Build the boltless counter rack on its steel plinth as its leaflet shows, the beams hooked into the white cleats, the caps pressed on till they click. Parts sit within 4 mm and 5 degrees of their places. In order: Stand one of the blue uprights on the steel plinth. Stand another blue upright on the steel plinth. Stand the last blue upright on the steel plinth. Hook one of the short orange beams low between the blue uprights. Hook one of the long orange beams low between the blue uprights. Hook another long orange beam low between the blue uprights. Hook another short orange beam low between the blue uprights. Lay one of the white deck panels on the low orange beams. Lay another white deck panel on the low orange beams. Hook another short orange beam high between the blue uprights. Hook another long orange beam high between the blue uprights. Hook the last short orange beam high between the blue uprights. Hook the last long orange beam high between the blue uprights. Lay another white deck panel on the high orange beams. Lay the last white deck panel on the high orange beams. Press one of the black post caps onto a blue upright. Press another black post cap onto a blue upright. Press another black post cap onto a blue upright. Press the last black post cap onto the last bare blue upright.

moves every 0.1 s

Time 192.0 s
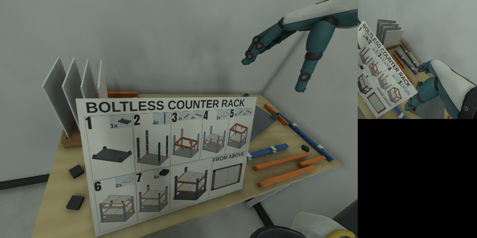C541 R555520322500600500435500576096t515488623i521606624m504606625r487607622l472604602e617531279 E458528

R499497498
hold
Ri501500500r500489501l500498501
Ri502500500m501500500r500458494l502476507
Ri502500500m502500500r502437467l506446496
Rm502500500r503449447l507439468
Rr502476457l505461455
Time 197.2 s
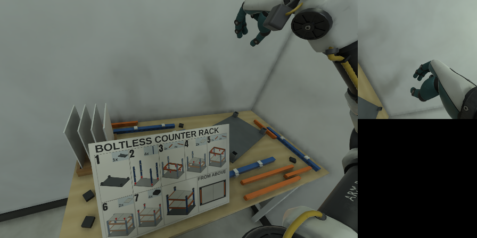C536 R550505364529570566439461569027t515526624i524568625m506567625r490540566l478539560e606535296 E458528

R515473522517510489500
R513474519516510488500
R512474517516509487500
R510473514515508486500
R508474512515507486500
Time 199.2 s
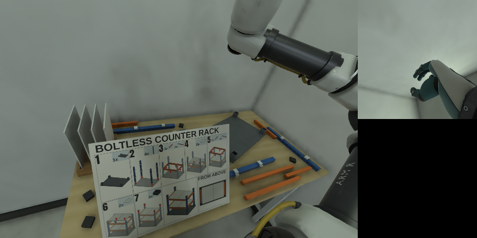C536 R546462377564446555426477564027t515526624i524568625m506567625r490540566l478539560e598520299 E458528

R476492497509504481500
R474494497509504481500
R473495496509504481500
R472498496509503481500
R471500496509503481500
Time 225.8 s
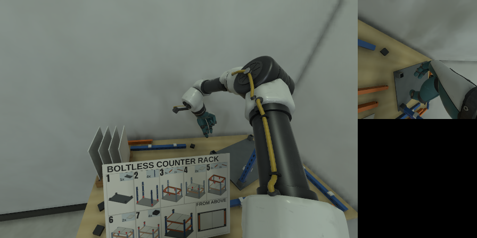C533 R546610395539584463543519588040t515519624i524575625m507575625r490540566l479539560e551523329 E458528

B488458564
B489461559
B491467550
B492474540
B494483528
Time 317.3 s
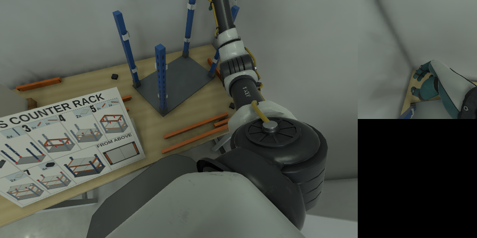C562 R547583437455576547589532534023t515528624i524566626m506565625r490540566l478539560e552580335 E462557

R510546488484496487500
R509544486483495487500
R509543484483495488500
R508541483483495488500
R508539481483495489500
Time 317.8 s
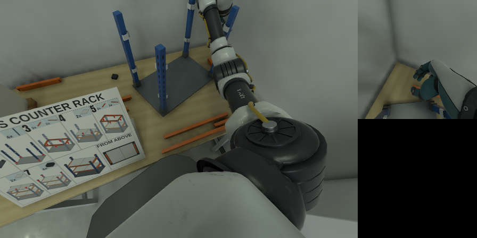C562 R553608429471594517592522533023t515528624i524566626m506565625r490540566l478539560e547584334 E462557

R507538479483494489500
R507536477482494489500
R506534476482493490500
R506529477483494491500
R507525478486494492500
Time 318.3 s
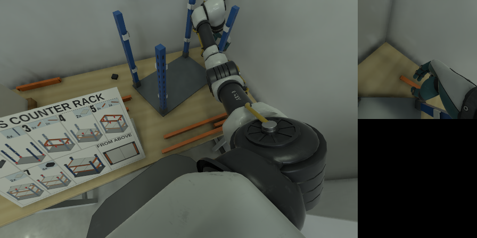C562 R557624419486598490591517537023t515528624i524566626m506565625r490540566l478539560e542586334 E462557

R510516482490496492500
R512509487494497492500
R510502493
hold
hold
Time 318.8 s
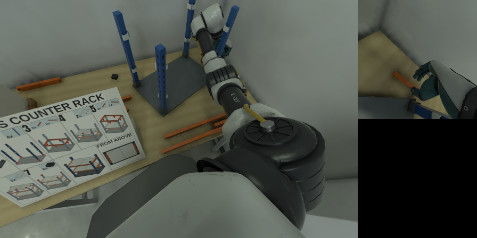C562 R561630413496598479591512539023t515528624i524566626m506565625r490540566l478539560e543589332 E462557

R500497498
R500497498500499499500
hold
R500498498
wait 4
R500497498
hold
hold
hold
R501507498
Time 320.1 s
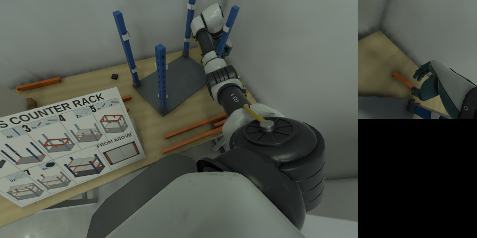C562 R561630413497598479591512540023t515528624i524566626m506565625r490540566l478539560e543589332 E462557

R501516497
R500521497500501501500
R500519498
R500515498
R500513498
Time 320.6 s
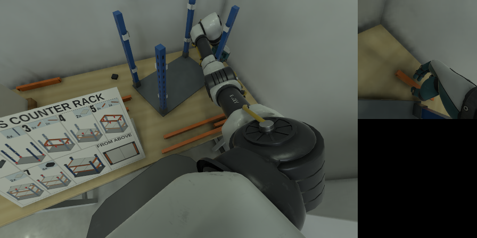C562 R562638413495598479591513539023t515528624i524566626m506565625r490540566l478539560e542590331 E462557

R500510497
R500509498
R500505498
R500502498
hold
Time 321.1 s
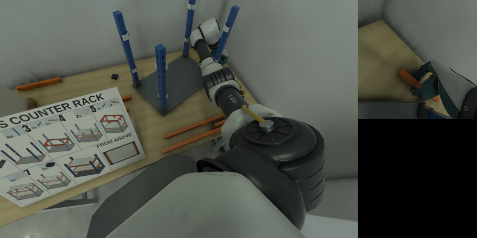C562 R562643413496598479591512539023t515528624i523565625m506565625r490540566l478539560e541590331 E462557

hold
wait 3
R499498498500500500500t500504500i500495500m500495500
R499497498
Rt500504500i500495500m500495500
R500496498t500503500i500495500m500495500
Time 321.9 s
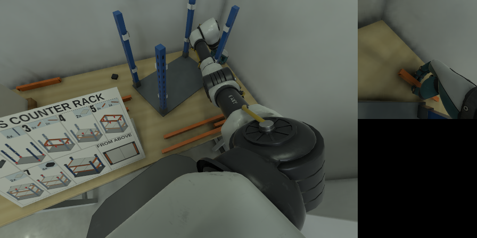C562 R561643413496598479591512540014t515532624i523560626m506560625r490540566l478539560e541591331 E462557

Rt500503500i500495500m500495500
Rt500499501i500494500m500495500
Rt501504499i500498499m500498499r500500499l501500499
Rt502513496i499496498m499496497r500500497l501501498
Rt502522492i498493496m499494495l501500497
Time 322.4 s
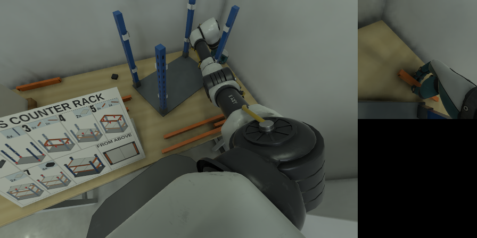C562 R562642413496598479591512540011t515532624i524558626m506558625r490540565l479539559e541591331 E462557

Rm499492496r500500497l501500497
Ri498489496m500490496r500500497l501500497
Rt502518494l502498500
hold
hold
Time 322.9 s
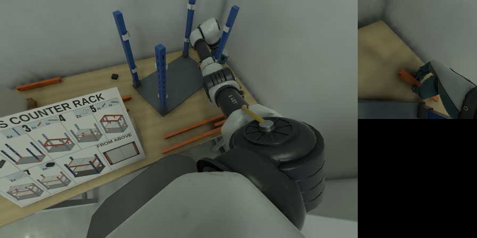C562 R562642413496598479591512540009t515534624i524558625m507558625r490540562l480537557e541591331 E462557

Rl501499501
Ri498490496l501499501
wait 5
R500490497
R500482497
R500473498
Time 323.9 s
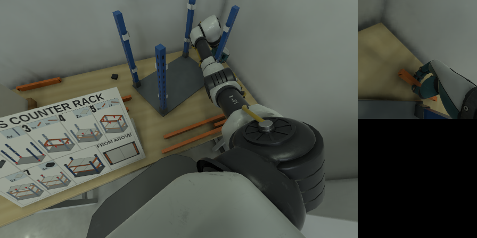C562 R562639413496598479591512540009t515534624i523557625m507558625r490540562l481536558e542591331 E462557

R500470498
R500472498
R500477498
R500485498
R500491499
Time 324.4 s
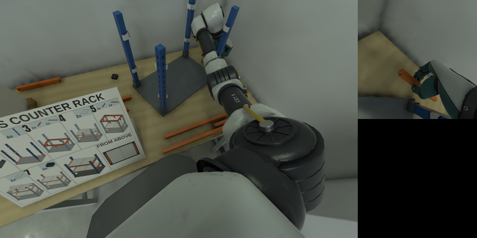C562 R562629413496598480591512540009t515534624i523557625m507558625r490540562l481536558e543589332 E462557

R500495498
hold
hold
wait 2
R497488504504501501500
R495476511508502502500
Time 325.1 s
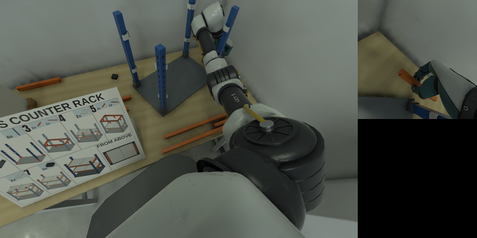C562 R561628414495598480591512539009t515534624i523557625m507558625r490540562l481536558e543589332 E462557

R495462519512499504500
R496455523515496505500
R497449525518493505500
R496445524519492505500
R491445519518490504500
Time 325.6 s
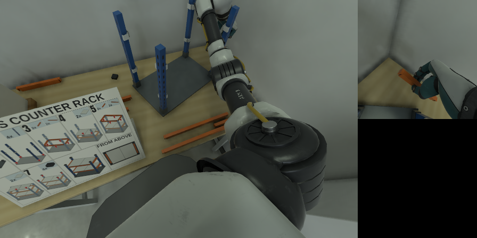C562 R559607426488599505587508548009t515534624i523557625m507558625r490540562l481536558e546584334 E462557

R483449512515488504500
R471465500508486503500
R463482489502485503500
R465496484498487502500
R475499485497490501500
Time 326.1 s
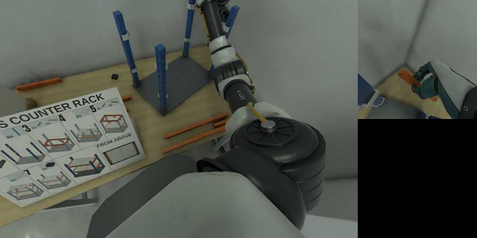C562 R546594427481597513575505566009t515534624i523557625m507558625r490540562l481536558e548585333 E462557

R486500490498494500500
hold
hold
R500497499
hold
hold
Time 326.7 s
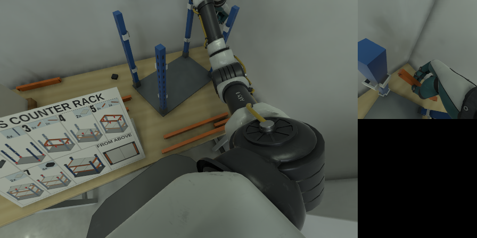C562 R542594424480597511571507570009t515534624i523557625m507558625r490540562l481536558e547587333 E462557

hold
R495498493
R489498489500501499500
R483499484
R482500482
R485504485498500497500
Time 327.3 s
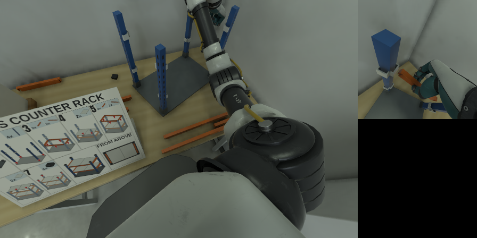C562 R538594421481598511572506569009t515534624i523557625m507558625r490540562l481536558e546590331 E462557

R489507491495500495500
R492513497490500491500
R494516501487500489500
R496518502487500487500
R497516502488500488500
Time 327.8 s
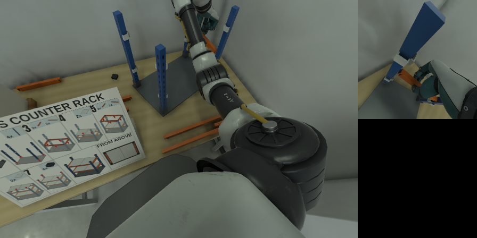C562 R534602418495600496573507568009t515534624i523557625m507558625r490540562l481536558e533588332 E462557

R498512500491500490500
R498508500494500493500
R499507499496500496500
R499507499498500497500
R500506498498500498500
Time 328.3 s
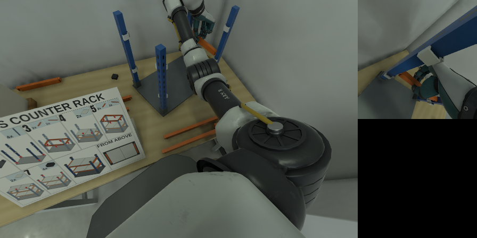C562 R534607418506599485573506568009t515534624i523557625m507558625r490540562l481536558e526585334 E462557

R500505497498500498500
R501503498497500497500
R500503498497500497500
R499501499498500497500
R499501499499500498500
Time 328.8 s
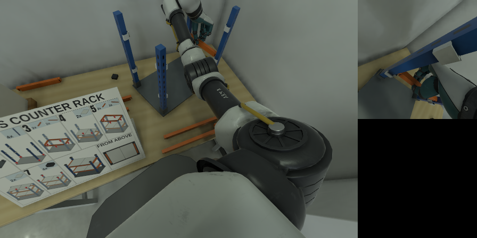C562 R534610418510598480574506567009t515534624i523557625m507558626r490540562l481536558e524584334 E462557

hold
R499499499
R499498499500500500500
hold
hold
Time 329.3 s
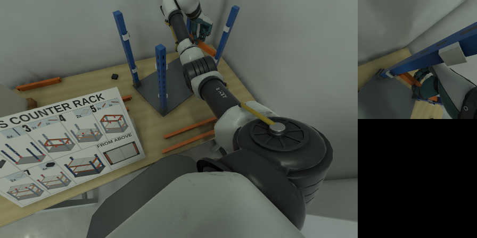C562 R534611418511597480574506567009t515534624i523557625m507558625r490540562l481536558e523583334 E462557

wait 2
R500499498
R500501497
R500504497
R500506498
R500506499
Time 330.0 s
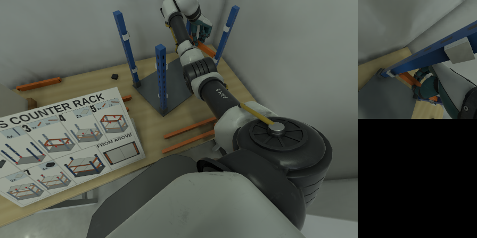C562 R534613418511597480574505567009t515534624i523557625m507558625r490540562l481536558e524584334 E462557

R500506498
R500503498
R500501498
hold
hold
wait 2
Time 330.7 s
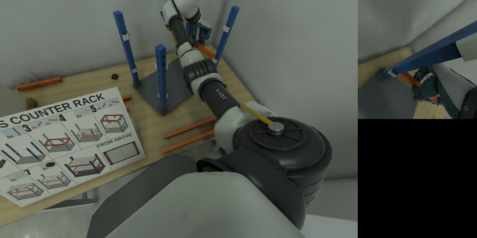C562 R534615419511597480574505567010t515533624i523558625m507558626r490540562l480536558e524585334 E462557

hold
Rt501510497i499495498m499495498l500499501
Rt500501500i500499500m500499500l500500501
Rt500498500i500502500m500502500l500501500
Rt500496500i500504500m500504500l500501499
Rt500492500i500510500m500511500r500500501l500501500
Rt500492500i500510500m500510500r500500502l500501501
Rt500496500i500506500m500506500
Rr500500502
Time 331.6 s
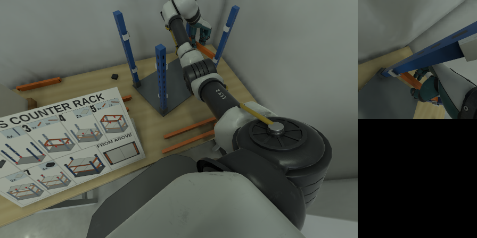C562 R534615418511597480574506567029t514524624i524568625m507569626r490540563l479537558e524585333 E462557

R500491498t501501500m499500500r500500502l500501500
R500480498r500500502l500501500
R502467500501501499500r500500502
R507459502503502498500l500501501
R514453504507503496500
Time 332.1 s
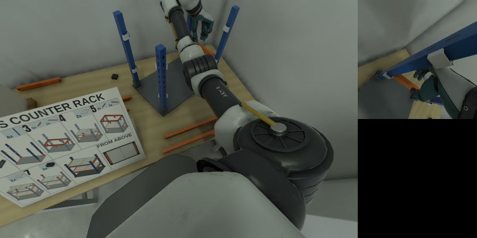C562 R534605419512597481574504567028t515525624i524568625m506569626r490540566l479538559e523581335 E462557

R522449505511504495500
R525450505513505494500
R525452504513506495500
R521460502511505495500
R516468500509504496500
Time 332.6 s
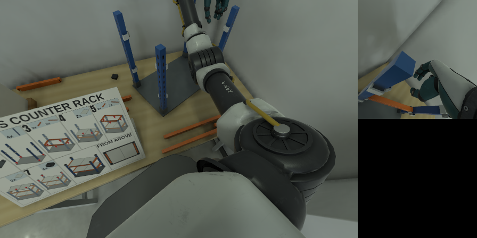C562 R546583422519598498579485559028t515525624i524568625m506569626r490540566l479539559e527576338 E462557

R510480499506502497500
R505489498
R502495498
hold
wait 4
R500496498
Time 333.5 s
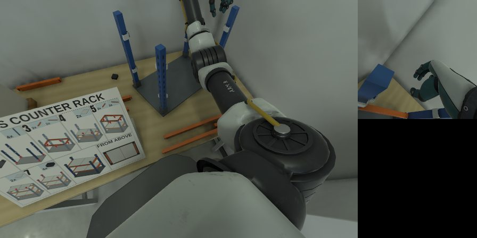C562 R548578423522598503580480557028t515525624i524568625m506569626r490540566l479539559e529576338 E462557

R500492498e500492500
R500485498e500485499
R500478498e500476498
R500474497501500500500e499472497
R500470498e499467497
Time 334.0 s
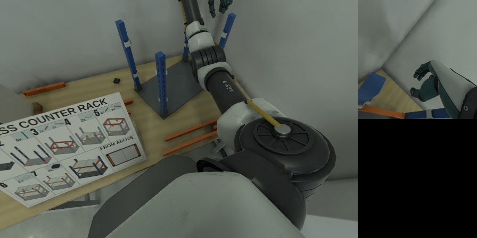C561 R547577424522598503580480557028t515525624i524568625m506569626r490540566l479539559e527575339 E462557

R500469498e499465498
R500470499e499465498
R499473499e499467498
R499475498e500469498
R499475498e500470497
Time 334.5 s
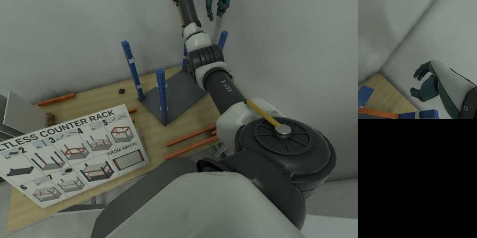C560 R543577428522598504580480557028t515525624i524568625m506569626r490540566l479539559e523572341 E462557

R500474498e500469498
R500475498e500469498
R500475498e500469498
R500473498e500468499
R500473498e500468499
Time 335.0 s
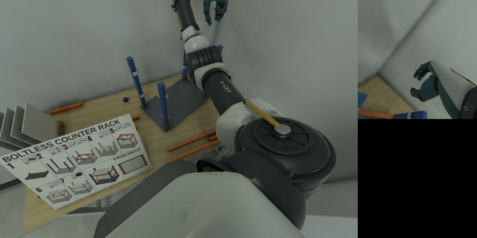C558 R541578431522598504580480557028t515525624i524568625m506569626r490540566l479539559e520571343 E462557

R500473498e500469499
R499475498500500500500e500470499
R499474499e500470499
R499474499e500471500
R500475498e501473500
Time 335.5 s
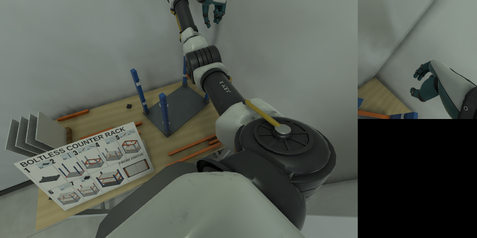C558 R540579433522598504580480557028t515525624i524568625m506569626r490540566l479539559e519570344 E462557

R500478497e501475500
R500480498e502477499
R500484498e501481500
R500491498
hold
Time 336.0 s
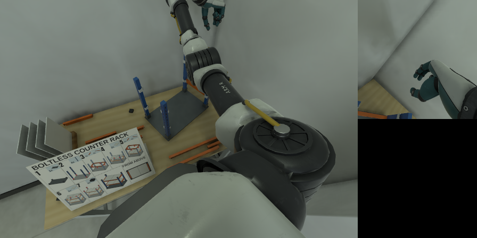C557 R539581433522598504580480557028t515525624i524568625m506569626r490540566l479539559e519571344 E462557

hold
hold
hold
hold
B500501499
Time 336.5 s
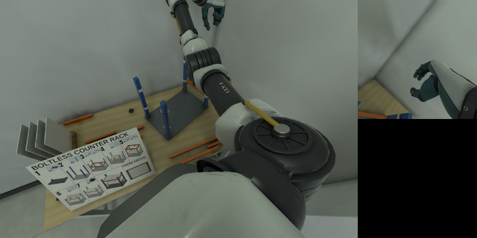C557 R539581433522598504580480557028t515525624i524568625m506569626r490540566l479539559e519571344 E462557

B497507489
B493520473
B489534455
B486544442
B485548435
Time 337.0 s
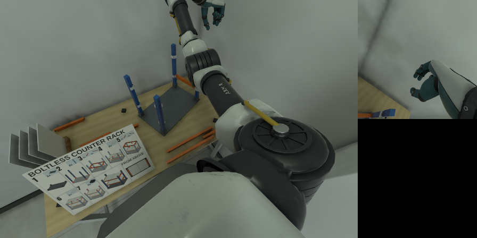C558 R539581432522598504580480557028t515525624i524568625m506569626r490540566l479539559e517572345 E462557

B486546438
B488539448
B491527464
B496512483
hold
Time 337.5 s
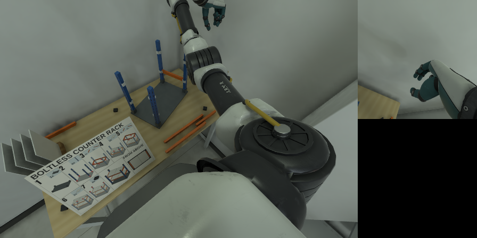C557 R540580434522598504580480557028t515525624i524568625m506569626r490540566l479539559e520570347 E462557

hold
hold
R498495495
hold
hold
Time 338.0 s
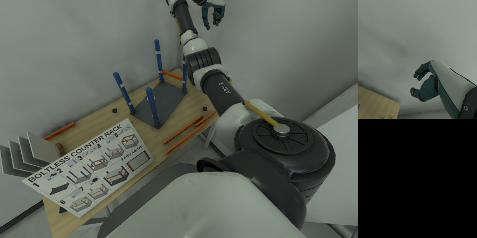C557 R539581433522598504580480557028t515525624i524568625m506569626r490540566l479539559e519571344 E462557

hold
hold
hold
hold
R496509498500496500500m500499499
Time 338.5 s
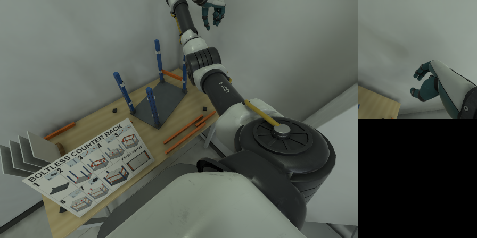C557 R539581433522598504580480557028t515525624i524568625m506569626r490540566l479539559e519571343 E462557

R493522499499491500500t500507499i500497500m500496499r500500499l500500499
R489537500497486500500t500503500m500497500r499500500l500500501
R488543501497483499500t500510498i500495499m500495499r500500499l500500499
R486548498497481499500t500498500i500499500m500501500r500500501l500500501
R485550495497480500500t500498501i500501500m500501500
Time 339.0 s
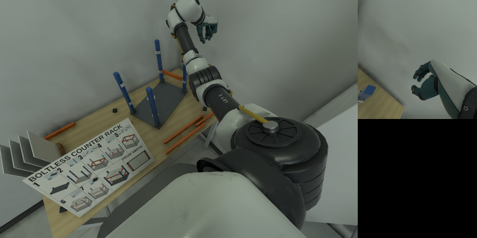C557 R534601434522597505562482576019t515531623i524564625m506565625r490540566l479539559e522584339 E462557

R485550492497479501500
R485549489497479501500
R485548486497479501500
R485547483497480501500
R485546479497480501500
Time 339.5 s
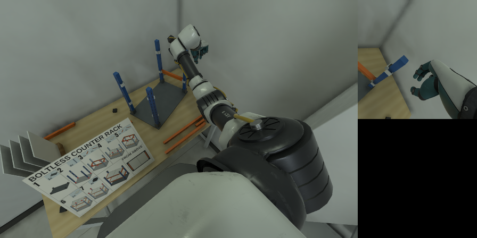C557 R527625429519598506533488594023t515528625i524566625m506566625r490540567l479539560e531601329 E462557

R484545476497480501500
R484544473497479502500
R485544470497479502500
R486543466496480502500
R486542463496480502500
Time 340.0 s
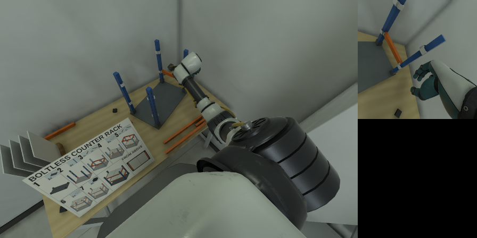C557 R519647415515599506499494600023t515528625i524566625m506566625r490540567l479539560e541614315 E462557

R486540460496480503500
R487539458496480503500
R488538455496481503500
R489536453497482502500
R491534451497483502500
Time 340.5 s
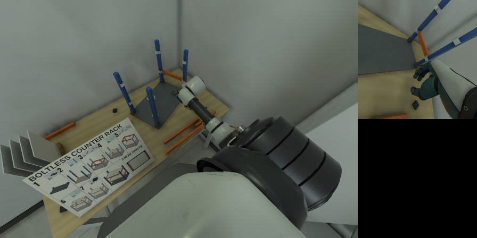C557 R513667395510599505468499595023t515528625i524566625m506566625r490540567l479539560e552622300 E462557

R492531451497483503500
R493529449496483504500
R494526448496484504500
R495523449497486504500
R496519453498487504500
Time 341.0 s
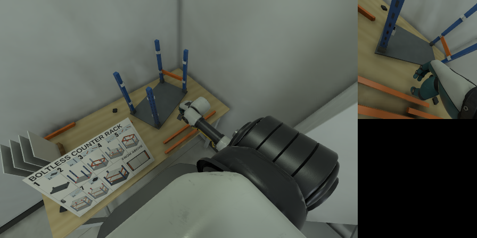C557 R510680370503600501445500583023t515528625i524566625m506566625r490540567l479539560e562624283 E462557

R497513463498490503500
R498508474499493503500
R498504485499496502500
R499502493
hold
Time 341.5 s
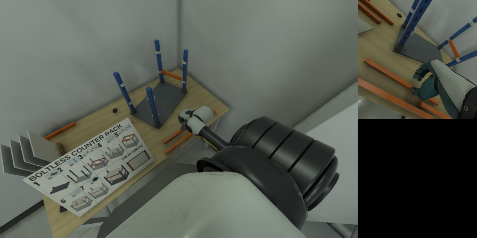C557 R509684361500600500437500578023t515528625i524566625m506566625r490540567l479539560e567624275 E462557

hold
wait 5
R499500500
R498500501
hold
hold
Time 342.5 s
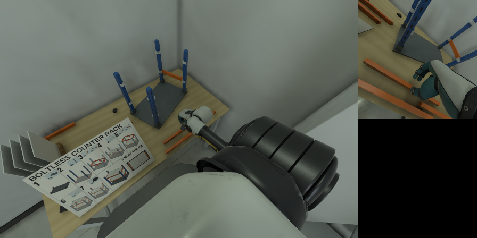C557 R509684361500600500437500578023t515528625i524566625m506566625r490540567l479539560e566624276 E462557

hold
R499508499
R499517499
R499522499
R498519500
R498517499
